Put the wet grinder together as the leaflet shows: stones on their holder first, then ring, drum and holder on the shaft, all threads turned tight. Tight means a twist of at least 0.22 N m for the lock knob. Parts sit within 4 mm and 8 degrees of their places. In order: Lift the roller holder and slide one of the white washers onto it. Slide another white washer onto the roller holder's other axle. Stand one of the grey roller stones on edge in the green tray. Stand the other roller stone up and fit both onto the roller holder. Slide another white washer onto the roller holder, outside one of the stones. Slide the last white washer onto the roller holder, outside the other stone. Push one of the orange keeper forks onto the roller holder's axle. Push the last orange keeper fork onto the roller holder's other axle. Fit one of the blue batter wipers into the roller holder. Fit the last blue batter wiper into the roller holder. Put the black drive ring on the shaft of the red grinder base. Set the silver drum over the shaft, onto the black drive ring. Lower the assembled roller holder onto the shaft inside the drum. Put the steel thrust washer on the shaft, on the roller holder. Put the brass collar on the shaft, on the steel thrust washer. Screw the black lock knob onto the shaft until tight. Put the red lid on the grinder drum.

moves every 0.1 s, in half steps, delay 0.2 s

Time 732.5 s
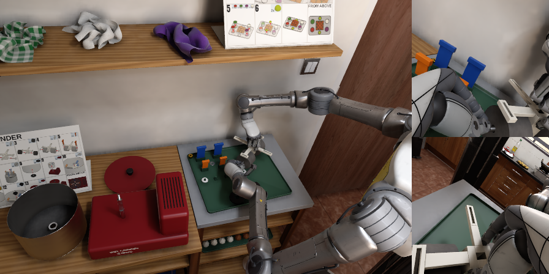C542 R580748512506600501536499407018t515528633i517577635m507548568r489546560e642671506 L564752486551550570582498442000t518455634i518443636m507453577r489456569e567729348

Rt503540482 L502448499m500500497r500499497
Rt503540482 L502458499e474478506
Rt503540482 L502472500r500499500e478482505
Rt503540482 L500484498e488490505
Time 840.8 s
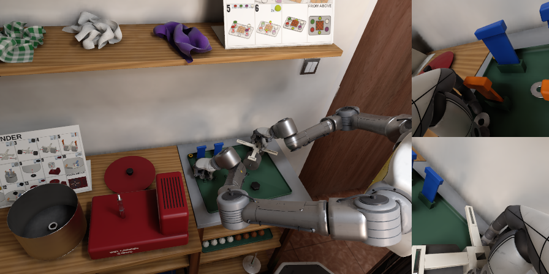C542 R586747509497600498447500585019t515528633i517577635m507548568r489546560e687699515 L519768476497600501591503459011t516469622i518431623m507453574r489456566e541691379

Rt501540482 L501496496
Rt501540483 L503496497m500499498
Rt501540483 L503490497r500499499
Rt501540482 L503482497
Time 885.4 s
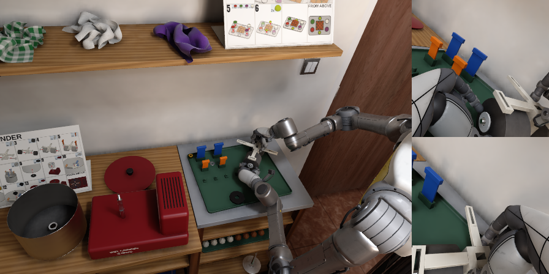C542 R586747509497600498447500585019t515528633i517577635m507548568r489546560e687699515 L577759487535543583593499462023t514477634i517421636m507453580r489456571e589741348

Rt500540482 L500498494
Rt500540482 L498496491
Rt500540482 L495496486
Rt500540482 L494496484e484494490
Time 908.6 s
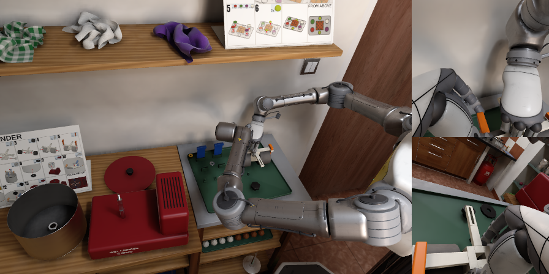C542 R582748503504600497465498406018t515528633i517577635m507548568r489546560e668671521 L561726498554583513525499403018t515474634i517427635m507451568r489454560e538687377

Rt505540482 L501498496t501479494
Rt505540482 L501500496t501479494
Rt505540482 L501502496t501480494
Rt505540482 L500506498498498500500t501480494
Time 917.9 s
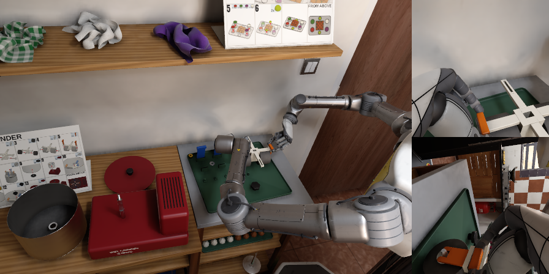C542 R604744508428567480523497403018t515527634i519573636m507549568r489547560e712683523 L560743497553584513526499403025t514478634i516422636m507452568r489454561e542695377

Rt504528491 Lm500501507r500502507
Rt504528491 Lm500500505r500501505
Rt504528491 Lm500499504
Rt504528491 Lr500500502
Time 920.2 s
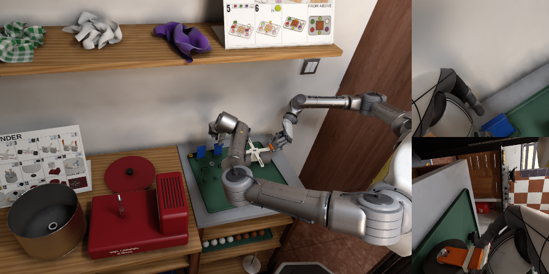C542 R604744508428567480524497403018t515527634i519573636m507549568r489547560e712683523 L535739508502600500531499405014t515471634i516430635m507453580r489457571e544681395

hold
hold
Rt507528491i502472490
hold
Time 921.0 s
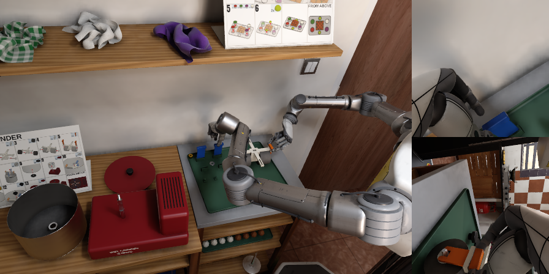C542 R604744508428567480524497403018t515527634i516573635m507549568r489547560e712683523 L535740509500600499531499405015t515471635i516427636m507453580r489457571e545682396

L514522502502498500500t501495500i500505500
L513516499t501493500i500506500e508506508
L507508498i500507500
Lt501494500i501507500
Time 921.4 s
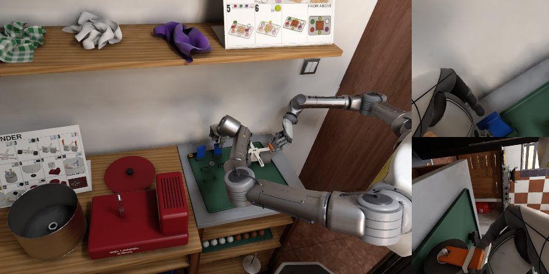C542 R604744508428567480524497403018t515527634i516573635m507549568r489547560e712683523 L538745509500600500532500405007t516466635i516432636m507453580r489457571e546684396

Lt501495500i501507500
Lt501495500i501507500
Lt500497499i500504499
Lt501492497i501509497m500500498r500499499
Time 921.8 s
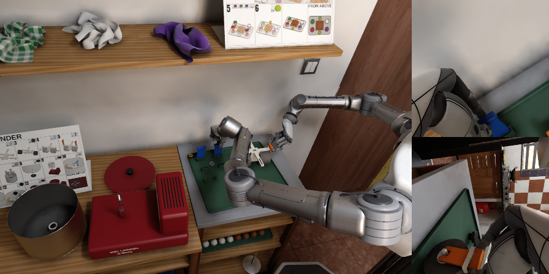C542 R604744508428567480524497403018t515527634i516573635m507549568r489547560e712683523 L538745509500600500532500405001t516463635i517437637m507453580r489457571e546684396

Lt501486495i502513494m500500496r500500497
Lt502484494i503515494
Lt502484495m500500497r500500497
Lt502485495i503515495m500500497r500500497
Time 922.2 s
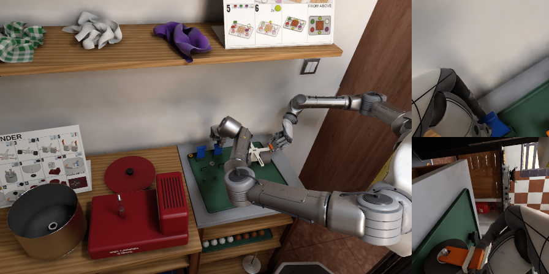C542 R604744508428567480524497403018t515527634i516573635m507549568r489547560e712683523 L538745509500600500532500405000t517461634i517439636m507452576r489457569e546684396

Lt501485495m500500497r500500497
Lt502485495m500500497r500500497
L501494496t501485495m500500497r500499497
L501484496t501485495m500500497r500499497
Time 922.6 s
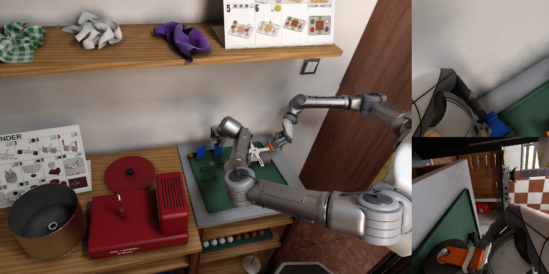C542 R604744508428567480524497403018t515527634i516573635m507549568r489547560e712683523 L538745510500600500532500405000t517461634i518438636m507452573r489457565e546684396

L503468497500504500500
L506452493500510500500t502485495m500500497r500499498
L513436489502522499500
L522426485502534499500
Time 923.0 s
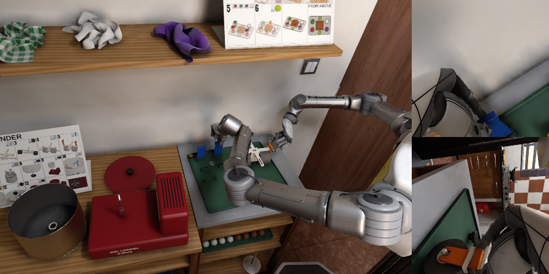C542 R604744508428567480524497403018t515527634i516573635m507549568r489547560e712683523 L539737509500600501526501404000t517461634i519438636m507452569r489455562e544681395

L532422479501544496500t502485495m500499499r500499499
L541424475501548496500
L549428471503550495500
L552432468503552495500
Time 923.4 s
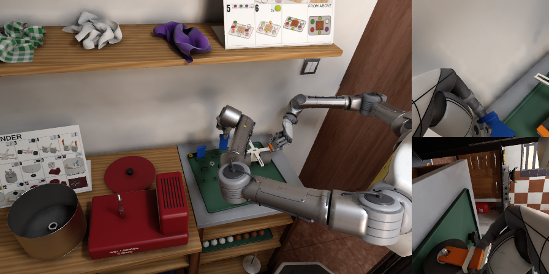C542 R604744508428567480524497403018t515527634i516573635m507549568r489547560e712683523 L546722505502600502495502400000t517461634i519438636m507451568r489454561e538672391

L554440466503554497500
L560448466503554497500e492468498
L563458464500554498500e497474503
L565470463500554498500e501484511
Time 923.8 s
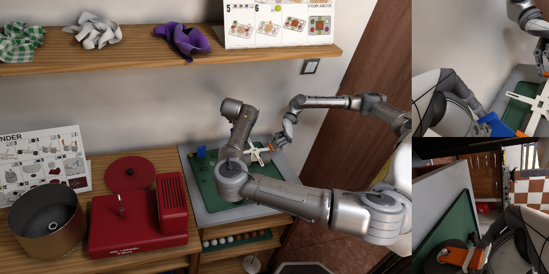C542 R604744508428567480524497403018t515527634i516573635m507549568r489547560e712683523 L557711499504600504462505408000t517461634i519439636m507451568r489454561e535664387

L568482462500554500500
L568494462500554502500
L568510462497556503500
L567526463495556503500
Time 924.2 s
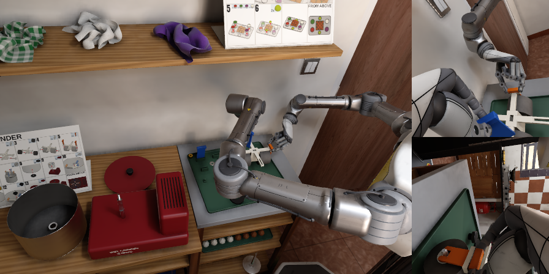C542 R604744508428567480524497403018t515527634i516573635m507549568r489547560e712683523 L572708491503600503425504434000t517461634i519439636m507451568r489454561e535662388

L562538466495552503500
Rt504528491 L551546472497548503500
L536544478498542501500
L524532486498530501500
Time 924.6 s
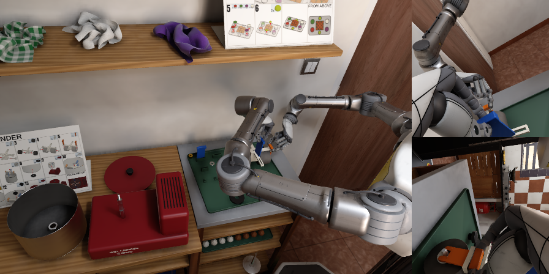C542 R604744508428567480524497403018t515527634i516573635m507549568r489547560e712683523 L583715485501600500408501462000t517461634i519439636m507451568r489454561e538667393

L513518491498516501500
hold
Rt504528491
Rt504528491 L501498496
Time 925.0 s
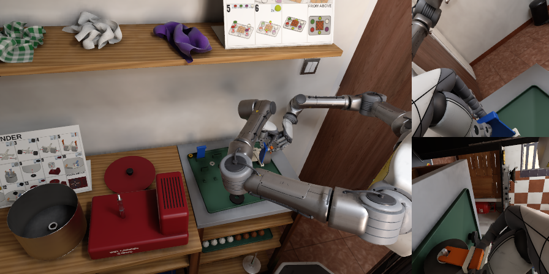C542 R604744508428567480524497403018t515527634i516573635m507549568r489547560e712683523 L586720484500600499403500475000t517461634i519438636m507451568r489454561e541669397

Rt504529491
Rt504529491
Rt504528491 L500500500500496498500
Rt504528491 L498500501499494496500
Rt504528491 L498502501497492495500t504485495r500499499
Rt504528491 L500506502499492498500t504485495
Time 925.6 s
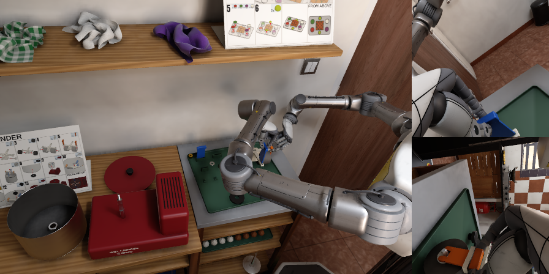C542 R604744508428567480524497403018t515527634i516573635m507549568r489547560e712683523 L586720484502600498404502473000t517461634i519438636m507451568r489454561e541670396

Rt504528491 L500510500499494498500t504485495
Rt504528491 L500510498500496498500t504485495i501516494
Rt504528491 L501508496t504485495
Rt504528491 L501504496t505485495
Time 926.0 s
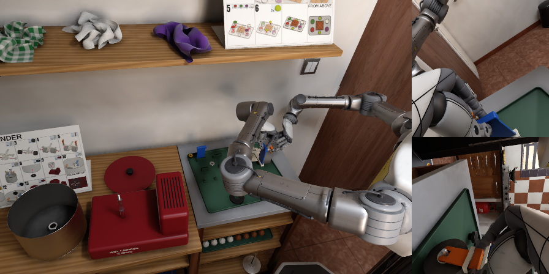C542 R604744508428567480524497403018t515527634i516573635m507549568r489547560e712683523 L586722485504600497405503469000t517461634i518438636m507451568r489453560e541671396

Rt503528491 Lt505485495i503515494
Rt503528491 Lt505485495
Rt503528491 Lt505485495
Rt503528491 Lt505485495
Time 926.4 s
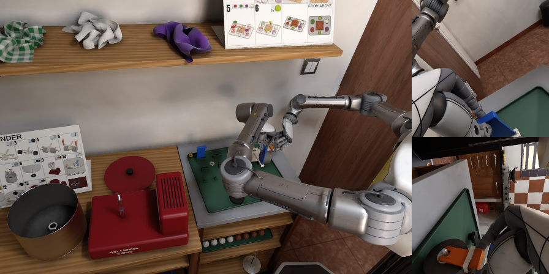C542 R604744508428567480524497403018t515527634i516573635m507549568r489547560e712683523 L586723485504600497405503469000t517461634i518439636m507451568r489453560e541672396

Rt503528491 L499500496t505485495
Rt503528491 L499506496t505485495
Rt503528491 L501516496t505485495e503504503
Rt503528491 L501530494t505485495
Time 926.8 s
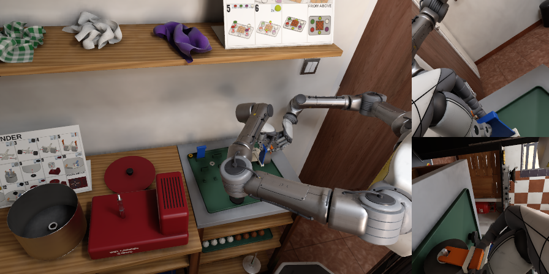C542 R604744508428567480524497403018t515527634i516573635m507549568r489547560e712683523 L586724485504600497405503469000t517461634i518438636m507451568r489453560e541672396

Rt503528491 L502544492502502500500t505485495
Rt503528491 L500554492t505485495
Rt503528491 L500554492504502499500t505485495
Rt503528491 L500548494t505485495
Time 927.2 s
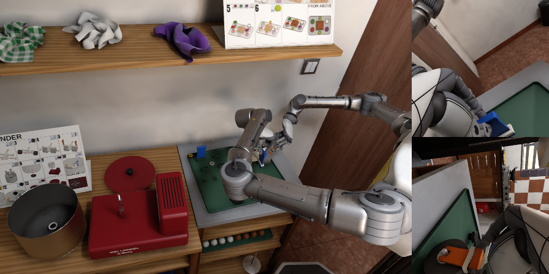C542 R604744508428567480524497403018t515527634i516573635m507549568r489547560e712683523 L586733484504600498405503470000t517461634i518438636m507451568r489453560e542677395

Rt503528491 L500538494t504488497i501513496
Rt503528491 L501524494t501495499i500505499
Rt503528491 L501512496t500501500i501500500
Rt503528491 Li501500500
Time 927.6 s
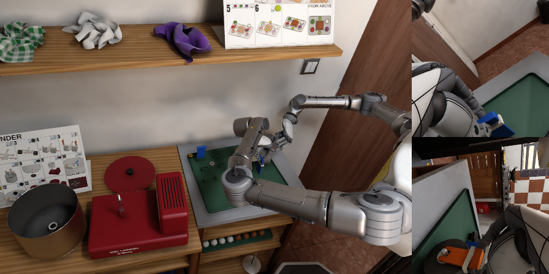C542 R604744508428567480524497403018t515527634i516573635m507549568r489547560e712683523 L586742483504600499405504470001t517461634i517438636m507451568r489453560e544682394

Rt503528491 Li500499499
Rt502528491 L501498496t500500499
Rt502528491 Lt500502499i500497499
Rt502528491 Lt499507500i499493500m500500502r500501503
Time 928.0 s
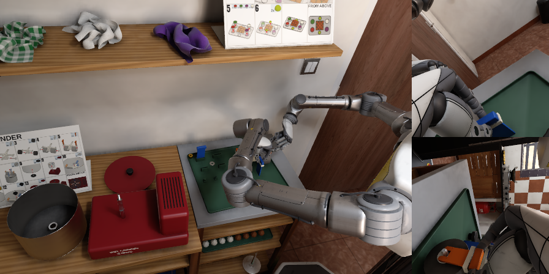C542 R604744508428567480524497403018t515527634i516573635m507549568r489547560e712683523 L586742483504600499405504470003t516463634i518436636m507451568r489453560e544682394

Rt502528491 Lt499509500i499491500m500499504r500501505
Rt502528491 Lt499506500m500500506r500501506
Rt502528491 Li499497500m499502508r500501506
Rt502528491 L500496498r500501505
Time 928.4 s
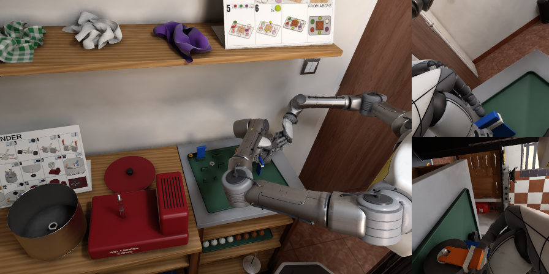C542 R604744508428567480524497403018t515527634i516573635m507549568r489547560e712683523 L586742483504600499405504470015t515471634i517428635m507451572r489454564e544682394

Rt502528491 L500488498m500501504r500502504
Rt502528491 L499478498500498500500m500500502r500501503
Rt502528491 L490464498502490500500m500500503r500501502e487480493
Rt502528491 L479454501506482501500e480476482
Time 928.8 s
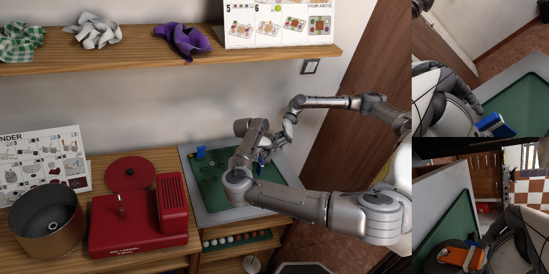C542 R604744508428567480524497403018t515527634i516573635m507549568r489547560e712683523 L586740484504600499405504470015t515471634i516427636m507453578r489456570e543681394

Rt502528491 L461454507509472504500e474476471
Rt502528491e489496503 L446460509511462507500
Rt502528491 L431470513511454507500
Rt502528491 L421480517512452509500
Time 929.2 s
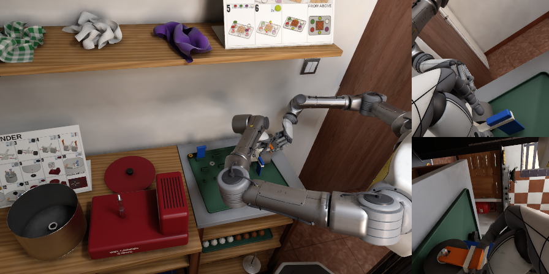C542 R604744508428567480524497403018t515527634i516573635m507549568r489547560e712682523 L578731486500600505413503451015t515471634i516427636m507454580r489457571e538676388

Rt502528491 L417488518512452511500
Rt502528491 L416492520512452511500
Rt501528491 L416496520509450513500
Rt501528491 L416500520509450515500
